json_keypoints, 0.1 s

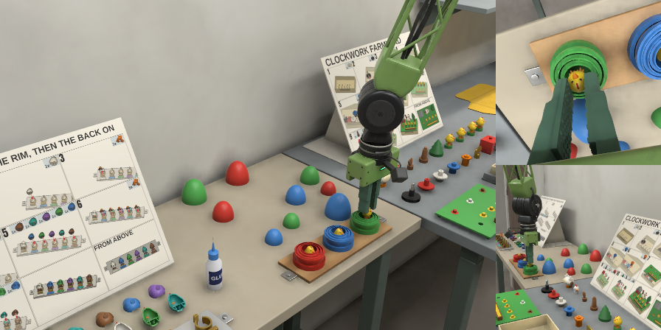R 614 1 49, 0 0 -100, 59 81 0, 14. Base. Camera 636 1064 699, 19 -86 -47, -97 -22 1
{"arm": {"points": [613.4, 1.6, 169.0, 603.9, -12.4, 49.0, 623.8, 15.0, 49.0]}, "base": [0.0, 0.0, 0.000]}

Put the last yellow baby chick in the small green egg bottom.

{"arm": {"points": [614.2, 1.9, 160.0, 605.4, -11.6, 40.0, 624.2, 14.5, 40.0]}, "base": [0.1, 0.1, 0.000]}
